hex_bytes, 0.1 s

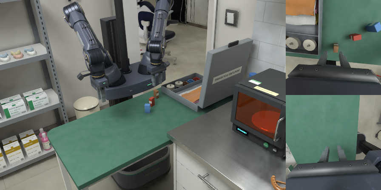R -249 644 1162, 0 100 0, -54 0 84, 27. L 41 704 1424, 0 100 0, -81 0 -59, 38. Base. Camera 804, -3 48 88, 100 6 0

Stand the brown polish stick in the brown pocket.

800800800800800800C117F982584380B80A7FEA78800800800
